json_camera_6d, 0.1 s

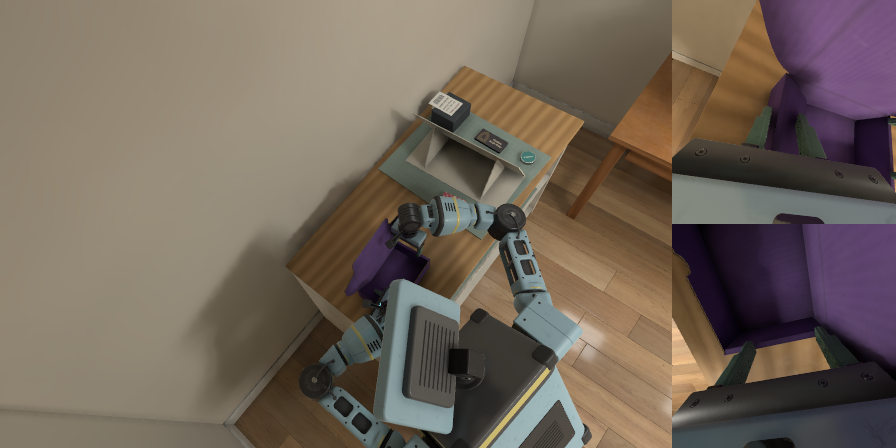R 254 79 1578, 11 48 87, -80 -48 37, 83. L 132 255 1538, -30 -14 94, 52 -85 4, 35. Base. Camera 1562, -16 -43 -89
{"right": {"position": [0.254, 0.079, 1.578], "rotation": [-0.591, 0.735, -0.333, -0.799, -0.477, 0.367], "gripper": 0.083}, "left": {"position": [0.132, 0.255, 1.538], "rotation": [-0.802, -0.500, -0.326, 0.518, -0.855, 0.036], "gripper": 0.035}, "base": [0.000, 0.000, 0.000]}

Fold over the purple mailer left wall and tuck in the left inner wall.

{"right": {"position": [0.257, 0.083, 1.590], "rotation": [-0.591, 0.734, -0.335, -0.799, -0.477, 0.366], "gripper": 0.084}, "left": {"position": [0.135, 0.260, 1.554], "rotation": [-0.750, -0.585, -0.308, 0.563, -0.809, 0.168], "gripper": 0.031}, "base": [0.000, 0.000, 0.000]}
